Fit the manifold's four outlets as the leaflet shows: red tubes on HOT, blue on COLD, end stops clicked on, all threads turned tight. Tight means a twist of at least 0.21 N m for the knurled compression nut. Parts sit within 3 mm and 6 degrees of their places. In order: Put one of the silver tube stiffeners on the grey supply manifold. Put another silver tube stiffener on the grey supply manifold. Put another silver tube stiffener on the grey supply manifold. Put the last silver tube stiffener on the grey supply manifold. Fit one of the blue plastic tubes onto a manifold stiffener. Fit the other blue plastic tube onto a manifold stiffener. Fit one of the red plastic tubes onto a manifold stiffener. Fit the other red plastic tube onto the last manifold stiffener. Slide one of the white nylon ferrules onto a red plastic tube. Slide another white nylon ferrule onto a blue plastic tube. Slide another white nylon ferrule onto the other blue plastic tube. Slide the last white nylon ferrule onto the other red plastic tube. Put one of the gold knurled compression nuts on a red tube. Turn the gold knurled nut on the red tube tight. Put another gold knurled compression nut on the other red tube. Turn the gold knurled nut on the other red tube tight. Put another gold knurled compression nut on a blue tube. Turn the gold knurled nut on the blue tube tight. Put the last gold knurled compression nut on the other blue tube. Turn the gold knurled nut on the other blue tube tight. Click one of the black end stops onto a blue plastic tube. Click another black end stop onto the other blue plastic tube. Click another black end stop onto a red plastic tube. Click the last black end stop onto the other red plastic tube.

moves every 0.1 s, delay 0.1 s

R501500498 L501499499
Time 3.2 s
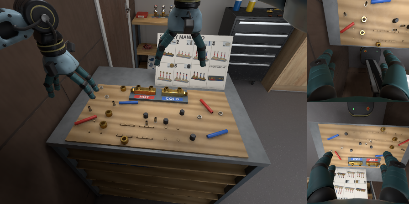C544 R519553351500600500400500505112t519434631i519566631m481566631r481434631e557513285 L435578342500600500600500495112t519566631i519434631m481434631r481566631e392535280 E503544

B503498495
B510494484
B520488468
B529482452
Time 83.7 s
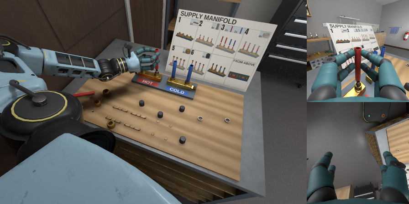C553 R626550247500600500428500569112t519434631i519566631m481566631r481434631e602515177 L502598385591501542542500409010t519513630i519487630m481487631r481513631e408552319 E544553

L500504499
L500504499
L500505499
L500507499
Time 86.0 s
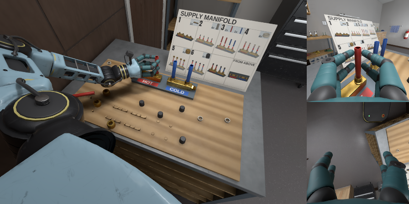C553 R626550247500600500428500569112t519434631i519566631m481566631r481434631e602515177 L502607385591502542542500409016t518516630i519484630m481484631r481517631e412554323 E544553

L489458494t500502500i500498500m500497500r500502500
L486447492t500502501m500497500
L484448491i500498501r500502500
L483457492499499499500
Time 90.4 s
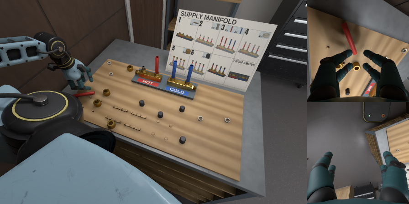C553 R626550247500600500428500569112t519434631i519566631m481566631r481434631e602515177 L423620365507598516502483599024t518520631i519480631m481480631r481520631e395538289 E544553

L475513494486480503500
L474514493488482503500
L476514494491486503500
L481514495494491503500
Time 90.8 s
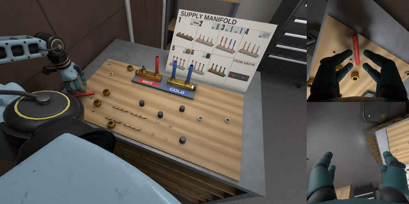C553 R626550247500600500428500569112t519434631i519566631m481566631r481434631e602515177 L415624363502600503482497598024t518520631i519480631m481480631r481520631e396538293 E544553

L487510496496495503500e501503505
Le500504502
hold
hold
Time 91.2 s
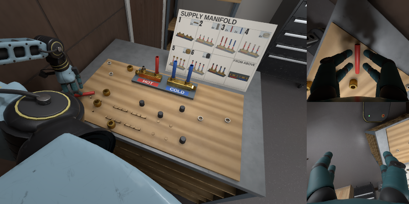C553 R626550247500600500428500569112t519434631i519566631m481566631r481434631e602514177 L412627362500600500478500598024t518520631i519480631m481480631r481520631e396539295 E544553

hold
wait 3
L501499498
hold
hold
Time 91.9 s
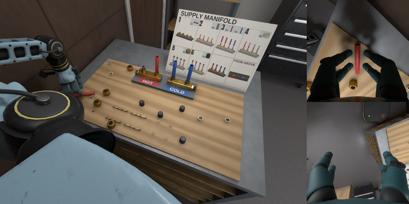C553 R626550247500600500428500569112t519434631i519566631m481566631r481434631e602514177 L412627362500600500478500598024t518520631i519480631m481480631r481520631e396539295 E544553

hold
hold
L500505499
L500510499
L500514499
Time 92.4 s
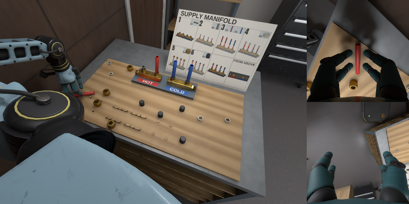C553 R626550247500600500428500569112t519434631i519566631m481566631r481434631e602514177 L412628362500600500478500598024t518520631i519480631m481480631r481520631e396539295 E544553

L499515499
L499513498
L500510498
hold
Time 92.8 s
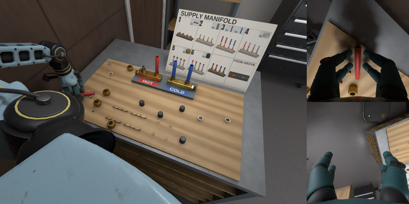C553 R626550247500600500428500569112t519434631i519566631m481566631r481434631e602514177 L412633362500600500478500598024t518520631i519480631m481480631r481520631e397540297 E544553

L500502499
hold
hold
L500499499500501500500t500496500i500506500m500505500r500496500
hold
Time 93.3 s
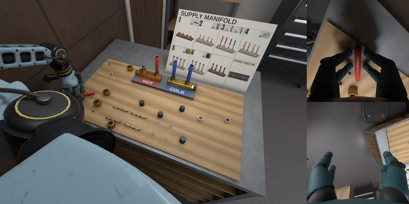C553 R626550247500600500428500569112t519434631i519566631m481566631r481434631e602514177 L412633362500600500478500598024t518520631i519480631m481480631r481520631e397540297 E544553

Lt500496500i500506500m500505500r500496500
Lt500496500i500506500m500505500r500496500
Lt500496500i500506500m500505500r500496500
Lt500501500i500501499m500505500r500496500
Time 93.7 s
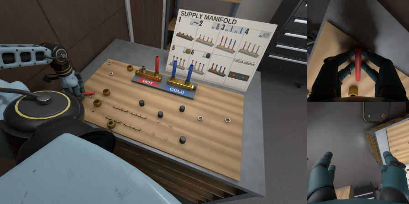C553 R626550247500600500428500569112t519434631i519566631m481566631r481434631e602514177 L412633362500600500479500598013t518515631i519486632m481486631r481516631e397540297 E544553

Lt500496498i500508496m500506497r500494497
L500499499t500491496i500515493m500513494r500487494
L502492500501501499500t500486495i500520491m500518491r500481491
L506485502503502498500t500487495
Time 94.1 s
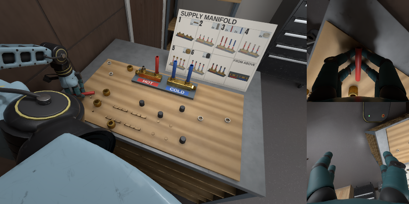C553 R626550247500600500428500569112t519434631i519566631m481566631r481434631e602514177 L413633362500600500479500598010t518514630i519488631m481488631r481514630e397540297 E544553

L513482505506506497500t500488495
L519482507509511496500i500519491
L522485509512515496500
L522487510514518496500e496501487
